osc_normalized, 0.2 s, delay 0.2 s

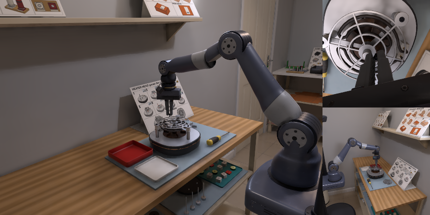R 623 19 188, 1 0 -100, 87 50 1, 8. Base. Camera -108 803 571, 67 -67 -31, -72 -69 -5

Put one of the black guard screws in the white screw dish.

[-0.080, 0.264, -0.063, 0.004, 0.001, -0.537, 1.00, 0.000, 0.000, 0.000]
